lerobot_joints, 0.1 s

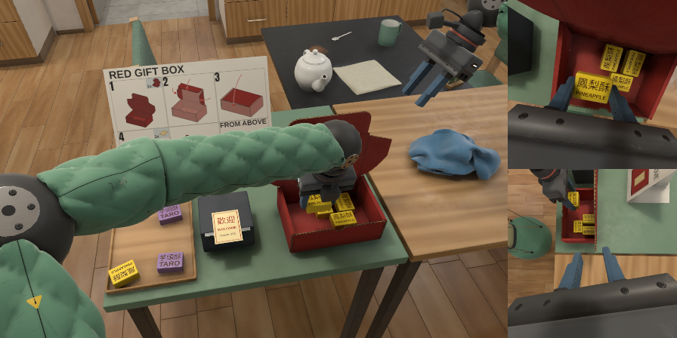R joints 107 47 -87 80 -55 90 -63, 867 -269 1101, -4 52 -86, 98 17 6, 34. L joints 119 20 -116 100 103 -68 72, 787 -48 909, 21 0 -98, -4 -100 0, 55. Torso joints 467. Base. Camera 267 191 1566, 70 -13 -71, -20 -98 -2
{"right_j1.pos": 107.3, "right_j2.pos": 46.9, "right_j3.pos": -87.2, "right_j4.pos": 79.6, "right_j5.pos": -54.6, "right_j6.pos": 90.0, "right_j7.pos": -62.8, "right_grip.pos": 31, "left_j1.pos": 119.2, "left_j2.pos": 19.8, "left_j3.pos": -115.7, "left_j4.pos": 99.7, "left_j5.pos": 102.9, "left_j6.pos": -68.0, "left_j7.pos": 71.7, "left_grip.pos": 50, "t1.pos": 467.3, "forward.pos": 0.0, "left.pos": 0.0, "turn_left.pos": 0.0}

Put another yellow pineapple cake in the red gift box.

{"right_j1.pos": 107.3, "right_j2.pos": 46.8, "right_j3.pos": -87.2, "right_j4.pos": 79.5, "right_j5.pos": -54.6, "right_j6.pos": 90.0, "right_j7.pos": -62.8, "right_grip.pos": 31, "left_j1.pos": 118.1, "left_j2.pos": 19.7, "left_j3.pos": -116.2, "left_j4.pos": 100.1, "left_j5.pos": 101.7, "left_j6.pos": -67.1, "left_j7.pos": 72.4, "left_grip.pos": 41, "t1.pos": 467.2, "forward.pos": 0.0, "left.pos": 0.0, "turn_left.pos": 0.0}
